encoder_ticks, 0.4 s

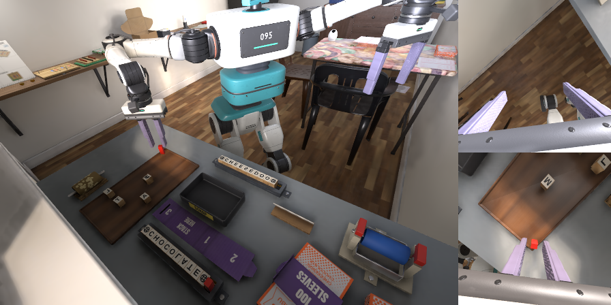R joints 87 123 -89 133 -90 88 35, 198 -478 65, 0 0 -100, -41 -91 0, 36. L joints 118 42 -102 90 -69 98 -133, 481 229 228, 0 0 -100, 0 -100 0, 128. Torso joints 282. Camera 873 -435 526, -71 25 -66, 39 92 -8
3040,3446,1035,3566,1023,3048,2443,36,3396,2525,890,3069,1263,3160,536,128,282

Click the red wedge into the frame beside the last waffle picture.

3022,3440,986,3562,987,2995,2447,36,3396,2525,890,3069,1263,3160,536,128,282
